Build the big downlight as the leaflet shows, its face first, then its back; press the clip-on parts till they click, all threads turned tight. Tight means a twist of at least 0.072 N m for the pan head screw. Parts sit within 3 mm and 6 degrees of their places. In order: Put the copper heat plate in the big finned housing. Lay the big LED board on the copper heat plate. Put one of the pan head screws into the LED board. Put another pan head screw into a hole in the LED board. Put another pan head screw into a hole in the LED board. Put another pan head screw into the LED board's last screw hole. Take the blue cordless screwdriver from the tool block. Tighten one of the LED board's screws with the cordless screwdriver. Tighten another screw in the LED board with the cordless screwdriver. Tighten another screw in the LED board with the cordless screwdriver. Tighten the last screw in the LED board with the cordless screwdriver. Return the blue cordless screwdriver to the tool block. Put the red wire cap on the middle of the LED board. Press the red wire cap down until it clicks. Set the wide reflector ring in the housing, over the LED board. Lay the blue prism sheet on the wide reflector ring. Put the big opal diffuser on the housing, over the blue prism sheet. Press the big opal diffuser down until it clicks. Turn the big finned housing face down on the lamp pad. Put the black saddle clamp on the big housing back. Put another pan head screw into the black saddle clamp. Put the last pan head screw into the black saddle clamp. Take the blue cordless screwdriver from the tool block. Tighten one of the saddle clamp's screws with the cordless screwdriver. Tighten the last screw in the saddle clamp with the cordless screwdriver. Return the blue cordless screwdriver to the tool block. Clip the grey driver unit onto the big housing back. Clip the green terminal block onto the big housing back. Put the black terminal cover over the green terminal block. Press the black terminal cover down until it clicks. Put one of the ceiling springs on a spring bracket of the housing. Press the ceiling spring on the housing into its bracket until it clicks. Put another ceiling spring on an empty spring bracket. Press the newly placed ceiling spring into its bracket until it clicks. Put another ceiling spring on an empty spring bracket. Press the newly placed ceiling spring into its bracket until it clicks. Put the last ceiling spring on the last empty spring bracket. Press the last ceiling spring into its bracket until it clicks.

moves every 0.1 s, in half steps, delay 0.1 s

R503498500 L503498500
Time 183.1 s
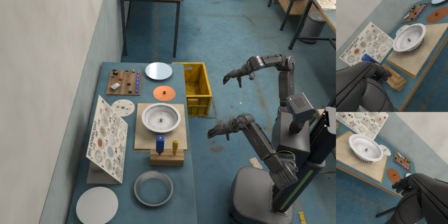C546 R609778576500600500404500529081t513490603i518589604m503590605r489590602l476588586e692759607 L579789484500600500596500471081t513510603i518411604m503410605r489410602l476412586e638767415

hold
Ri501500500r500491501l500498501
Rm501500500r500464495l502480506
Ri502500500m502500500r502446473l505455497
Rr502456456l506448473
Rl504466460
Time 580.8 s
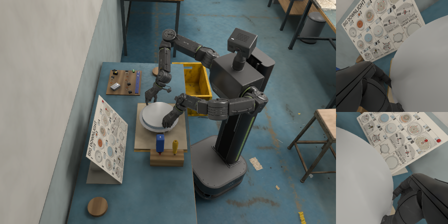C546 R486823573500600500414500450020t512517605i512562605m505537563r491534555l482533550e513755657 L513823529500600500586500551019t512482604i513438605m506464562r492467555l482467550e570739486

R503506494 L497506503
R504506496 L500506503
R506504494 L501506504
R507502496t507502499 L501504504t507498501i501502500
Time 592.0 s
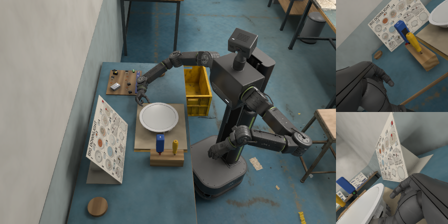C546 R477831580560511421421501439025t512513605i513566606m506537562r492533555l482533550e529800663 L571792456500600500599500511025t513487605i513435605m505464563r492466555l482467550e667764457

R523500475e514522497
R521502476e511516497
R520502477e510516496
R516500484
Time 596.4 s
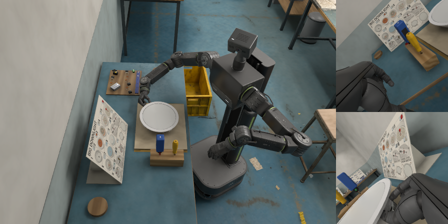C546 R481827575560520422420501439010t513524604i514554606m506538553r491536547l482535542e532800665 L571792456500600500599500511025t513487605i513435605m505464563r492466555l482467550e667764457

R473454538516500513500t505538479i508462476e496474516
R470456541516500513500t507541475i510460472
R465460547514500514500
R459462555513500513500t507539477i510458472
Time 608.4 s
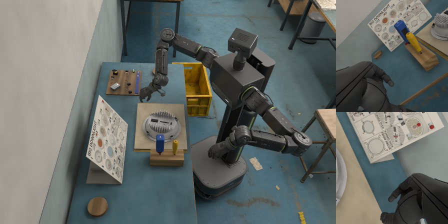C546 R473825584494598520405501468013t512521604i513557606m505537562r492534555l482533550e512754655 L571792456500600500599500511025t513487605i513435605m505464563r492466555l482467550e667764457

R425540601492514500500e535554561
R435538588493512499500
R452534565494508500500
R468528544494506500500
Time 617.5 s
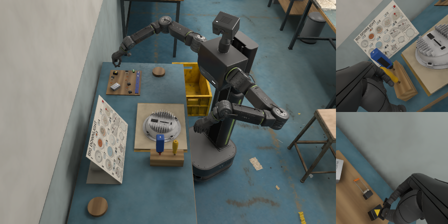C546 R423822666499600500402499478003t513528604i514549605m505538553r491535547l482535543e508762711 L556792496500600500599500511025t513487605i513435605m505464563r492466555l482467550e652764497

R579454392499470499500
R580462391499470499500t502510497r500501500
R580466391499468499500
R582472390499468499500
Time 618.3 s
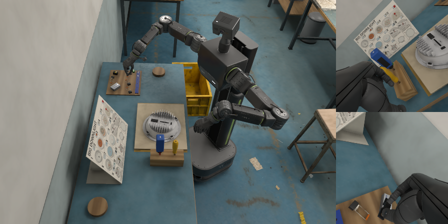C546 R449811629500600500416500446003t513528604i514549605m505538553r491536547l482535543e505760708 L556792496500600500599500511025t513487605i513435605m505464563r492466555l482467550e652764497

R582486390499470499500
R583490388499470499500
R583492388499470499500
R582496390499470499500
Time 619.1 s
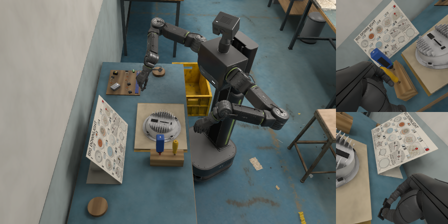C546 R476809591500600501439500421003t513528604i514549605m505538553r491536547l482535543e491753684 L556792495500600500599500511025t513487605i513435605m505464563r492466555l482467550e652764497

R580508391499470499500
R580510391499470499500e476496388
R580516391499470499500e481502385
R580520391497470500500e488504384
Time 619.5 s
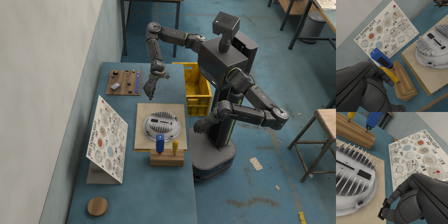C546 R489811572500600501454501411003t513528604i514549605m505538553r491536547l482535543e486752665 L556792495500600500599500511025t513487605i513435605m505464563r492466555l482467550e652764497

R579526392497470500500e496510383
R578534394497470500500
R572542402497472500500
R562552415497474500500
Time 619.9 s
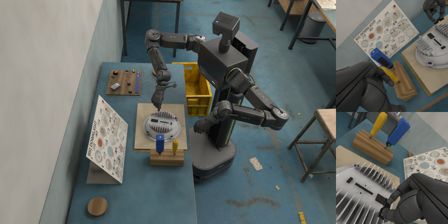C546 R502817553500600501470501405003t513528604i514549605m505538553r491536547l482535543e486755645 L556792495500600500599500511025t513487605i513435605m505464563r492466555l482467550e652764497

R548556435499478501500
R531554460500482500500
R516542482
R504524496497494500500t503510497i501491497
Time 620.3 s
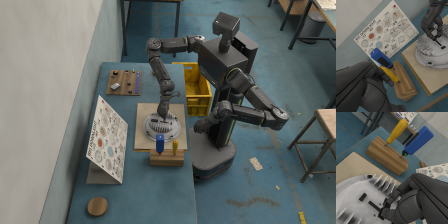C546 R509826544500600501481501402003t513528604i514549605m505538553r491536547l482535543e488761635 L556792495500600500599500511025t513487605i513435605m505464563r492466555l482467550e652764497

hold
hold
hold
hold
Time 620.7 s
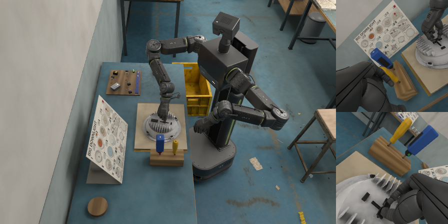C546 R509827544500600500482500402003t515528604i514549605m505538553r491536547l482535543e487762635 L556792495500600500599500511025t513487605i513435605m505464563r492466555l482467550e652764497

Rt500510497
hold
R499498504
hold
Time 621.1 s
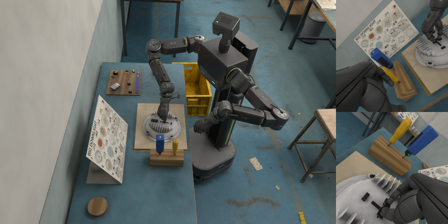C546 R509827544500600500482500402003t515528604i514549605m505538553r491536547l482535543e487762635 L556792495500600500599500511025t513487605i513435605m505464563r492466555l482467550e652764497

hold
hold
R503500503501500501500
R504502501504498513500
R506504500507496524500e510482470
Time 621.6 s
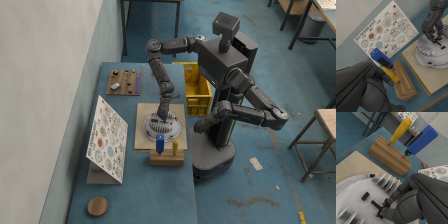C546 R509827544498600501482501402003t515529604i514549605m505538553r491536547l482535543e488762635 L556792495500600500599500511025t513487605i513435605m505464563r492466555l482467550e652764497

R506506500509496534500
R506506500511496537500t499510497i501490496
R506506500509496528500
R504508501
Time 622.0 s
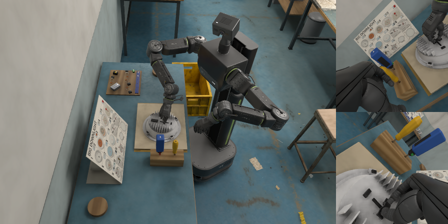C546 R509828544480598506485503401003t514528604i513549605m505538553r491536547l482535543e490759629 L556792495500600500599500511025t513487605i513435605m505464563r492466555l482467550e652765497

R501510501
R500510503
R500510503
R500510503
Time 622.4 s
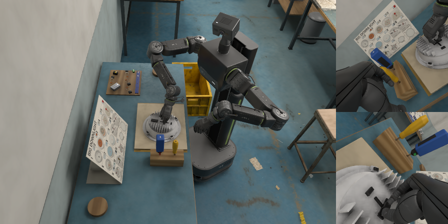C546 R509830544477597507485504401003t514528604i513549605m505538553r491536547l482535543e490760627 L556792495500600500599500511025t513487605i513435605m505464563r492466555l482467550e652765497

hold
hold
R500498503
hold
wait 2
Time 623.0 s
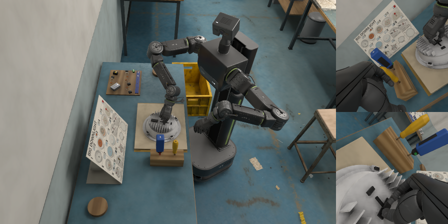C546 R509830544477597507485503401003t513528604i513549605m505538553r491536547l482535543e490760627 L556792495500600500599500511025t513487605i513435605m505464563r492466555l482467550e652765497

hold
hold
R504500501
hold
R507498501
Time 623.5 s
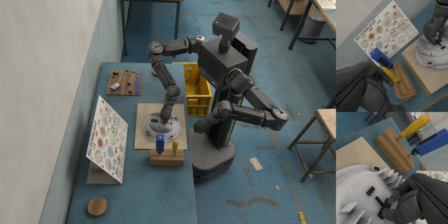C546 R509830544477597507485503401003t513528604i513549605m505538553r491536547l482535543e490760627 L556792495500600500599500511025t513487605i513435605m505464563r492466555l482467550e652765497

R506498503499500499500
R501500501497500489500
R496500504496500479500
R492502506494500469500
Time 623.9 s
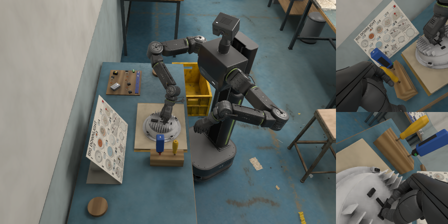C546 R510830544482598506485503401003t513528604i513549605m505538553r491536547l482535543e490761629 L556792495500600500599500511025t513487605i513435605m505464563r492466555l482467550e652765497

R489502506493500465500
R492502503494500472500
hold
hold
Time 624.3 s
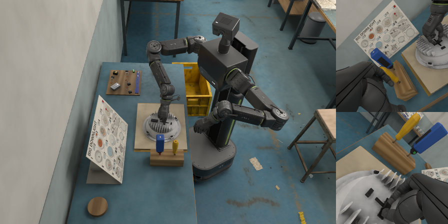C546 R509831544498600503486503401003t513528604i513549605m505538553r491536547l482535543e488763633 L556792495500600500599500511025t513487605i513435605m505464563r492466555l482467550e652765497

hold
hold
Ri501492497
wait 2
Rt500506498i501496499
Rt500499500i500499500
Ri500501500
Rt500498500i500501500
Rt500498500i500502500
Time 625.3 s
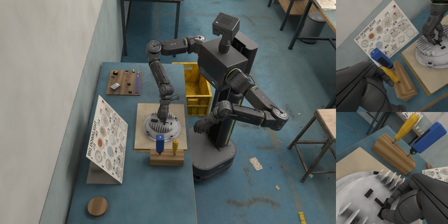C546 R509831544499600503486502401006t513526604i513550605m505538553r491536547l482535543e488763634 L556792495500600500599500511025t513487605i513435605m505464563r492466555l482467550e652765497

Rt500498500i500503500
Rt500498500
Ri499503500
Rt500498500
hold
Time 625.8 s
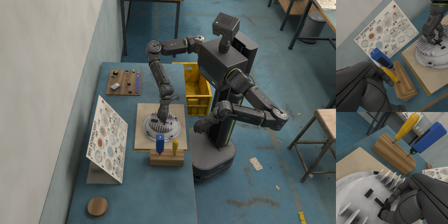C546 R509831544499600503486502401008t513525604i513552604m505538553r491536547l482535543e488763634 L556792495500600500599500511025t513487605i513435605m505464563r492466555l482467550e652765497

R500496503t500498500
R500492503
R500486503
R501478504m500500503r500500502l501498502
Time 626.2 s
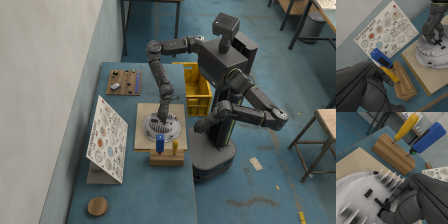C546 R508830544499600503486502401010t513523604i513554605m505538553r491536547l482535543e488762634 L556792495500600500599500511025t513487605i513435605m505464563r492466555l482467550e652765497

R501470504i500501500m500499505r500498505l500499504
R501460501m500499504r500499503l500499503
R501462501t500500501m500499505r500498505l500501504
R501472501i500501501m500501503r500499504l501499504
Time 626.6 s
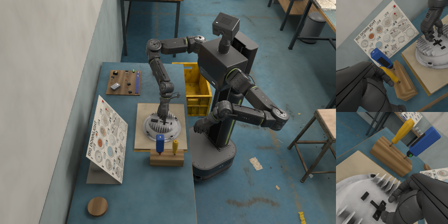C546 R509824544499600503486502401010t513523604i513555605m505537557r491535551l482533546e488759635 L556792495500600500599500511025t513487605i513435605m505464563r492466555l482467550e652765497

Rm500501503
Rm500500502
Rm500500502r500500501l500500501
hold
Rm500500501
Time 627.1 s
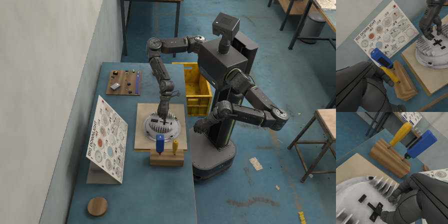C546 R509823544499600503486502401011t513523605i513556606m505537562r491534555l482533550e488758635 L556792495500600500599500511025t513487605i513435605m505464563r492466555l482467550e652765497

Rt499496501i499504501
Rt499486501i499515501
Rt500475500i500526499m500500501
Rt500472498i500527497
Rt501478497i501519497
hold
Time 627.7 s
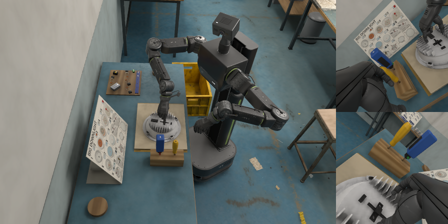C546 R509823544499600503486502401051t512497605i512584605m505537562r491534555l482533550e488758635 L556792495500600500599500511025t513487605i513435605m505464563r492466555l482467550e652765497

hold
hold
R494490520500498500500t500507501i500498501e497488514
R486482540499494501500t500510499i500492501e492482540
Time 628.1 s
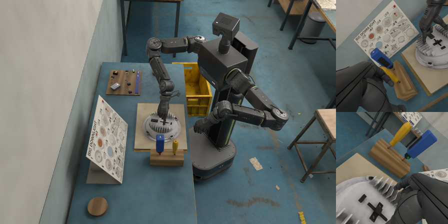C546 R509823544499600503486502401061t513489603i513589604m505537563r491534555l482533550e488758635 L556792495500600500599500511025t513487605i513435605m505464563r492466555l482467550e652765497

R473482569499488504500t500514494i500489497e486482571
R462488595499484504500t500513488i500489493e485486600
R454498615499482504500t500511488i500489487e489490619
R448506626499480504500t500511492i500490490
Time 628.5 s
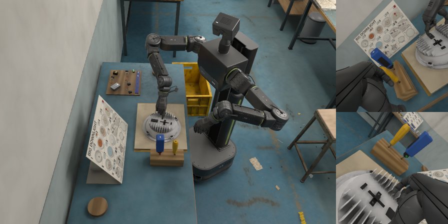C546 R504820555497600502492501400037t513507596i513575600m505537563r491534556l482533550e485755650 L556792495500600500599500511025t513487605i513435605m505464563r492466555l482467550e652765497

R448512629499480504500t501510496i501490493
R448516632499480504500t501509499i501490498
R448518632499480504500t501510500i501490500
R448520632497478503500t500503500i500499500e534510630
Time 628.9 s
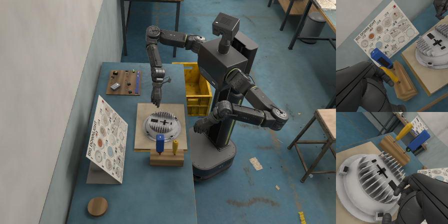C546 R495822577494600499504500400019t514518591i514562591m505537563r491534556l482533550e487757674 L556792495500600500599500511025t513487605i513435605m505464563r492466555l482467550e652765497

R448522632497478503500t499500499i500499499m500500499r500500499l500500499
R448524632497478503500t500496500i501496500m500499500r501500500l501500500
R446524630499480504500t500501500i500495500r501500500
R446526630499480504500t501503500i501496500r500500501
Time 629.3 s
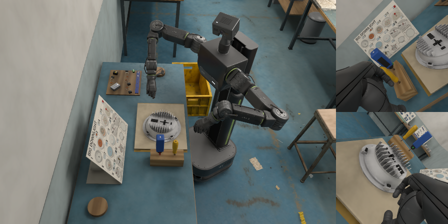C546 R486826598492600496517498401015t514519591i514558591m505536562r492534555l482533550e495760694 L556792495500600500599500511025t513487605i513435605m505464563r492466555l482467550e652765497

R446526630499480504500i500498500
R446528630497478503500t500504500m500501500
R448528629496478504500t500500499i500498500r500500499
R448528629496478504500t500503499i501495499m500500498r500500498l500500498
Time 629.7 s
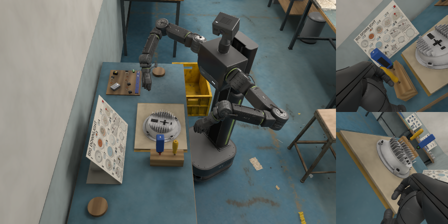C546 R477831620490599494528497404010t514523591i515555592m505536562r492534556l483533550e505765708 L556792496500600500599500511025t513487605i513435605m505464563r492466555l482467550e652765497

R448530629496480504500t500501500i500499500m499500500r500500499l499500500
R446530630497480503500t500502500i500498499m500500499
R446534630497480503500t500500501i499502501m500500501r500500501l500500501
R448534629497478503500
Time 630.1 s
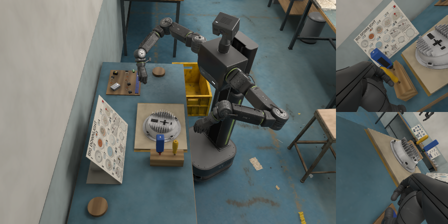C546 R468836641489599489540495408007t514525590i515553591m505537561r492534555l482533550e511767713 L556792496500600500599500511025t513487605i513435605m505464563r492466555l482467550e652764497

R452534619497480503500
R458532605497482503500i500501500
R468528581497486503500
R477524557500490503500e484502487
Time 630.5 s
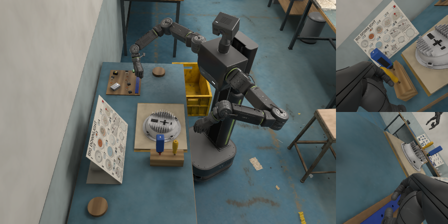C546 R460841660489598486550493414008t514525591i515554592m505536562r492534555l482533550e510768713 L556792496500600500599500511025t513487605i513435605m505464563r492466555l482467550e652764497

R487516533e490500490
R494508514501498501500e494498494
Re497498497
hold
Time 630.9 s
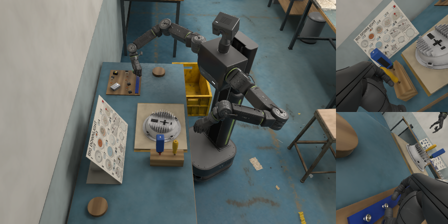C546 R458844666489598485553493415008t514524591i515554592m505536562r492534555l482533550e509768712 L556792496500600500599500511025t513487605i513435605m505464563r492466555l482467550e652765497

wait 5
R503498500
hold
hold
hold
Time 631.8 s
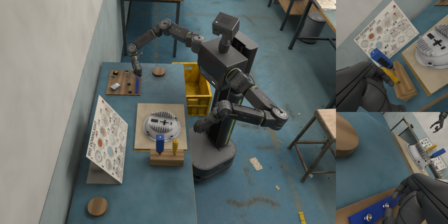C546 R458844666489598485553493415008t514524591i515554592m505536562r492534555l482533550e509768712 L556792496500600500599500511025t513487605i513435605m505464563r492466555l482467550e652764497

R503502500
R503506500
R503510500
R503510500
R503510500
